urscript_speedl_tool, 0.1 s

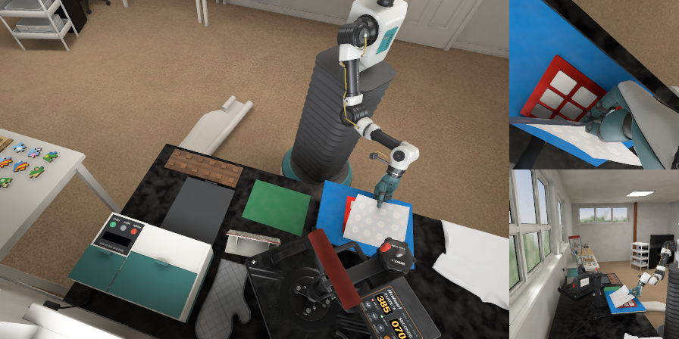R 555 964 495, -29 37 -88, 11 93 35, 0, tips 13 40 125, 24 47 125, 6 52 127, -10 41 61, -21 40 55. Base. Camera 1124, 4 83 56, 100 -4 0

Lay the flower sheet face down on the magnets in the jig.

speedl(in_tool([-0.001, 0.037, 0.009, 0.00, 0.00, 0.00]), a=5)
rq_move(255)
set_thumb([0.000, 0.000, 0.000])
set_index([0.000, 0.000, 0.000])
set_middle([0.000, 0.000, 0.000])
set_ring([0.000, 0.000, 0.000])
set_little([0.000, 0.000, 0.000])
set_base([0.000, 0.000, 0.00])
